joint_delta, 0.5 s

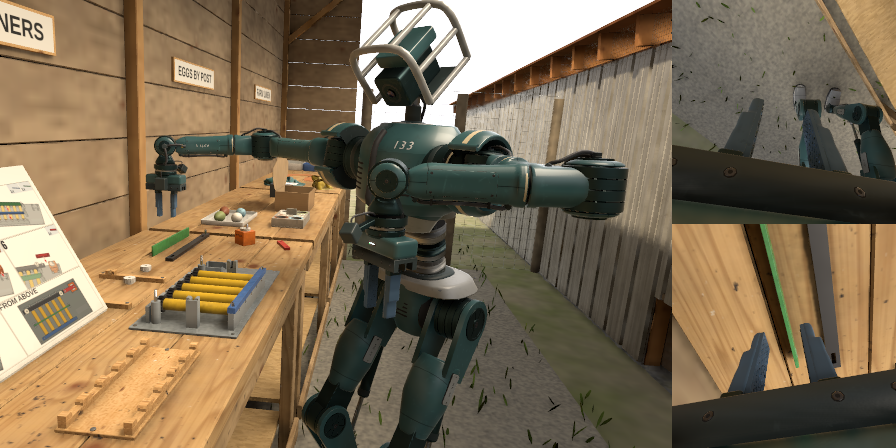R joints 100 83 -105 58 -87 87 110, 368 -681 115, 0 0 -100, -70 71 0, 32. L joints 97 66 -97 118 -88 89 45, 394 280 132, 0 0 -100, -13 -99 0, 40. Torso joints 417. Base. Camera 957 808 421, -64 -74 -20, -76 65 6

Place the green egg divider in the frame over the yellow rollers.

R382493463436591376429495 B500500500
